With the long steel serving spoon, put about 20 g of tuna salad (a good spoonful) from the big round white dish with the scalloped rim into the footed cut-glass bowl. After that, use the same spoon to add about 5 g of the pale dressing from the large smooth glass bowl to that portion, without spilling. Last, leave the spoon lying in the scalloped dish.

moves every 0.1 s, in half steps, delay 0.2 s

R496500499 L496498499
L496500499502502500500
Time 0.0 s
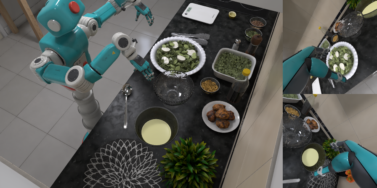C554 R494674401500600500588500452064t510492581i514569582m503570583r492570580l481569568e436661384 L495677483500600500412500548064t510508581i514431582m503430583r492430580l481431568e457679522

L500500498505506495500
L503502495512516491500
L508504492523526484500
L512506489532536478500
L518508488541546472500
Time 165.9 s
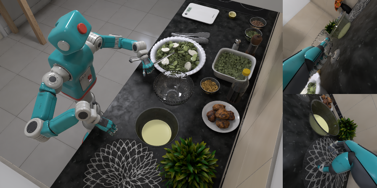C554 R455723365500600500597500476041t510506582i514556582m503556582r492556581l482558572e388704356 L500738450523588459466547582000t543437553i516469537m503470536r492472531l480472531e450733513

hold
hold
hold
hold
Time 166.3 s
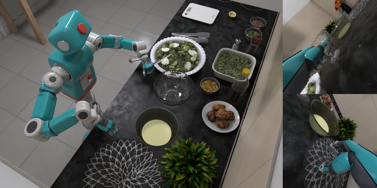C554 R455723365500600500597500476041t510506582i514556582m503556582r492556581l482558572e388704356 L500738450523588459466547582000t543437553i516469537m503470536r492472531l480472531e450733513

hold
hold
hold
hold
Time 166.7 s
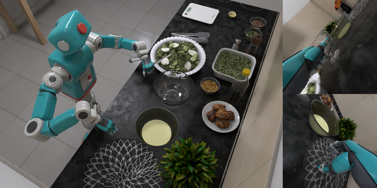C554 R455723365500600500597500476041t510506582i514556582m503556582r492556581l482558572e388704356 L500738450523588459466547582000t543437553i516469537m503470536r492472531l480472531e450733513

hold
hold
hold
hold
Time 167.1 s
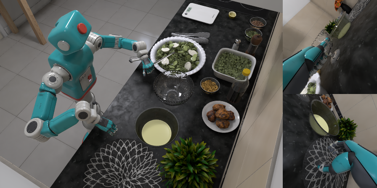C554 R455724365500600500597500476041t510506582i514556582m503556582r492556581l482558572e388704356 L500738450523588459466547582000t543437553i516469537m503470536r492472531l480472531e450733513

hold
hold
hold
hold
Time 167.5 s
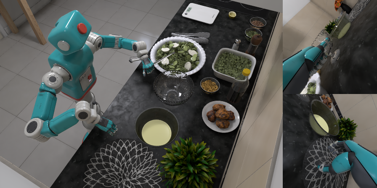C554 R455723365500600500597500476041t510506582i514556582m503556582r492556581l482558572e388704356 L500738450523588459466547582000t543437553i516469537m503470536r492472531l480472531e450733513

hold
hold
hold
hold
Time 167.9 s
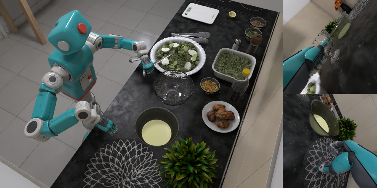C554 R455723365500600500597500476041t510506582i514556582m503556582r492556581l482558572e388704356 L500738450523588459466547582000t543437553i516469537m503470536r492472531l480472531e450733513

hold
hold
hold
hold
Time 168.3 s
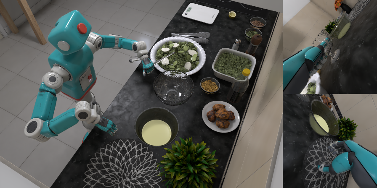C554 R455724365500600500597500476041t510506582i514556582m503556582r492556581l482558572e388704356 L500738450523588459466547582000t543437553i516469537m503470536r492472531l480472531e450733513

hold
hold
hold
hold
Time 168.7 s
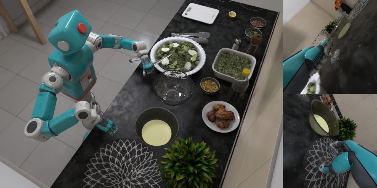C554 R455724365500600500597500476041t510506582i514556582m503556582r492556581l482558572e388704356 L500738450523588459466547582000t543437553i516469537m503470536r492472531l480472531e450733513

hold
hold
hold
hold
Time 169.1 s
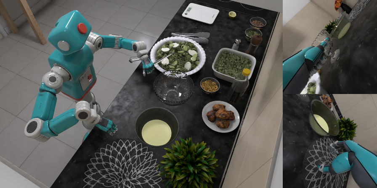C554 R455723365500600500597500476041t510506582i514556582m503556582r492556581l482558572e388704356 L500738450523588459466547582000t543437553i516469537m503470536r492472531l480472531e450733513

hold
hold
hold
hold
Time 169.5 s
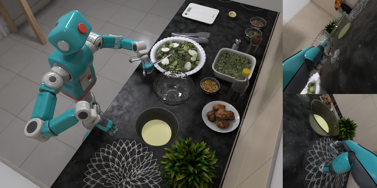C554 R455723365500600500597500476041t510506582i514556582m503556582r492556581l482558572e388704356 L500738450523588459466547582000t543437553i516469537m503470536r492472531l480472531e450733513

hold
hold
hold
hold
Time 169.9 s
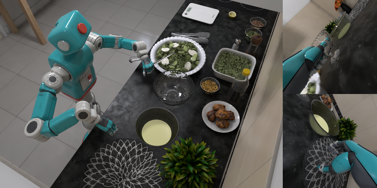C554 R455723365500600500597500476041t510506582i514556582m503556582r492556581l482558572e388704356 L500738450523588459466547582000t543437553i516469537m503470536r492472531l480472531e450733513

hold
hold
hold
hold
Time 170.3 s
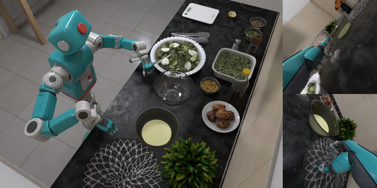C554 R455723365500600500597500476041t510506582i514556582m503556582r492556581l482558572e388704356 L500738450523588459466547582000t543437553i516469537m503470536r492472531l480472531e450733513

hold
hold
hold
hold
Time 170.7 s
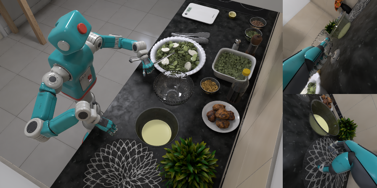C554 R455724365500600500597500476041t510506582i514556582m503556582r492556581l482558572e388704356 L500738450523588459466547582000t543437553i516469537m503470536r492472531l480472531e450733513

hold
hold
hold
hold
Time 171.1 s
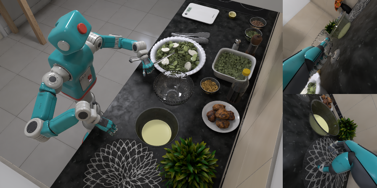C554 R455724365500600500597500476041t510506582i514556582m503556582r492556581l482558572e388704356 L500738450523588459466547582000t543437553i516469537m503470536r492472531l480472531e450733513

L496494499
L495488497502500498500
L492480492
L491472486
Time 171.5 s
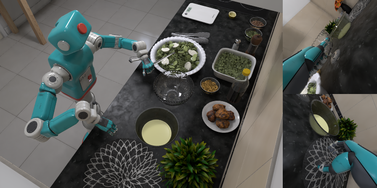C554 R455723365500600500597500476041t510506582i514556582m503556582r492556581l482558572e388704356 L500737450523588459466547582000t543437553i516469537m503470536r492472531l480472531e450733513

L489464480502502498500
L486458474502504498500
L485458469502504500500
L483462461502504500500
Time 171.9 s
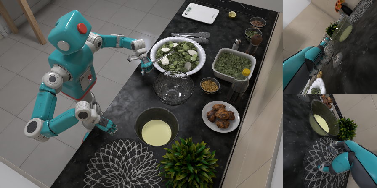C554 R455723365500600500597500476041t510506582i514556582m503556582r492556581l482558572e388704356 L499731446523588459467547582000t543437553i516469537m503470536r492472531l480472531e453731512

L483470451502506498500
L480478441500506498500
L479486435500506498500
L478490431500508498500
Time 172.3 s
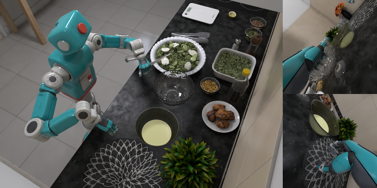C554 R455723365500600500597500476041t510506582i514556582m503556582r492556581l482558572e388704356 L496725437522589459470546584000t543437553i516469537m503470536r492472531l480472531e461729508

L478494429500508498500
L476494430500506500500
L474496432502506500500
L473496434502506498500
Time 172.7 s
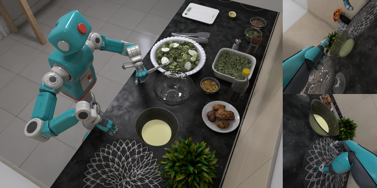C554 R455724365500600500597500476041t510506582i514556582m503556582r492556581l482558572e388704356 L492723422520588458474546585000t543437553i516469537m503470536r492472531l480472531e468731496

L471498435500506498500
L467498438
L468500440500504500500
L471498443500504498500
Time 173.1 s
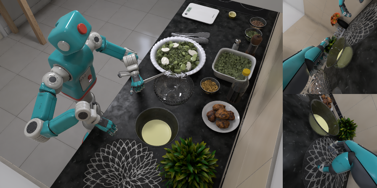C554 R455724365500600500597500476041t510506582i514556582m503556582r492556581l482558572e388704356 L486723408518589457477546586000t543437553i516469537m503470536r492472531l480472531e471732482

L475498452500504498500
L479500462
L484500475
L489498486
